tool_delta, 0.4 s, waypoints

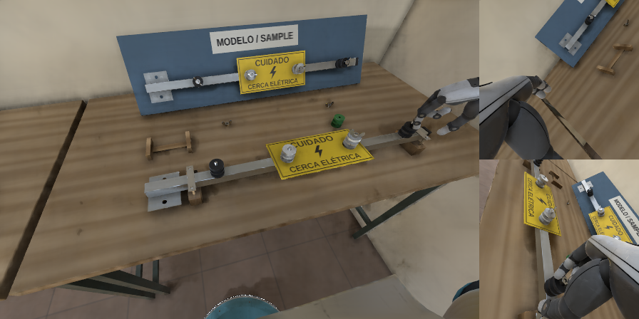R 461 311 350, 0 100 0, -93 0 38, 24, tips 15 18 125, 15 71 125, 7 44 74. L -411 201 160, 0 100 0, -2 0 -100, 96, tips 15 33 110, 21 -126 110, 4 -126 112. Base. Head -14 51. Camera 413, 0 78 63, 100 0 0

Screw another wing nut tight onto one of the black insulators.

R459500502501500471502t500500500i500505500m500500500 L500499500t500500500i500500500m500500500 B500500500 E500500
